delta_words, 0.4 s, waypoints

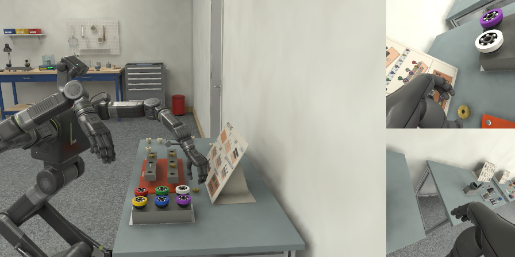R -304 386 1103, 0 100 0, 72 0 -70, 96, tips 15 -12 123, 21 106 124, 4 106 125, -13 107 122, -28 104 102. L 8 640 1481, 0 100 0, -71 0 71, 46, tips 15 -16 124, 24 -77 125, 6 -78 125, -10 -40 66, -21 -39 60. Base. Camera 706, 0 26 97, 100 1 0

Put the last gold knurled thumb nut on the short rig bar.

R right 0 tipaway 0 L left 1 down 32t500500500m500500500r500500500l500500500 B500500500
